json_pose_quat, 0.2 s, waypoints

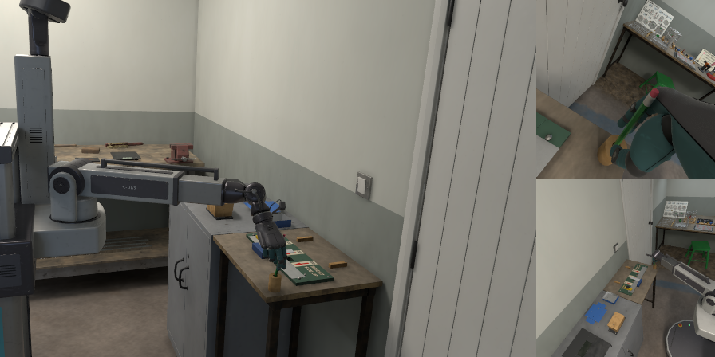R 633 -387 92, 17 2 -99, 2 -100 -2, 27, tips 15 27 122, 23 68 123, 6 68 123, -9 31 77, -18 31 68. Base. Camera -11 -1730 739, 39 89 -24, 92 -38 7
{"arm": {"position": [0.633, -0.387, 0.092], "rotation": [0.011, -0.996, -0.007, -0.084], "gripper": 0.027, "thumb": [0.015, 0.027, 0.122], "index": [0.023, 0.068, 0.123], "middle": [0.006, 0.068, 0.123], "ring": [-0.009, 0.031, 0.077], "little": [-0.018, 0.031, 0.068]}, "base": [0.000, 0.000, 0.000]}

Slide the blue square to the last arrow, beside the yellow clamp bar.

{"arm": {"position": [0.610, -0.386, 0.095], "rotation": [0.007, -0.991, -0.006, -0.132], "gripper": 0.030, "thumb": [0.015, 0.025, 0.122], "index": [0.023, 0.070, 0.123], "middle": [0.006, 0.070, 0.123], "little": [-0.018, 0.031, 0.069]}}
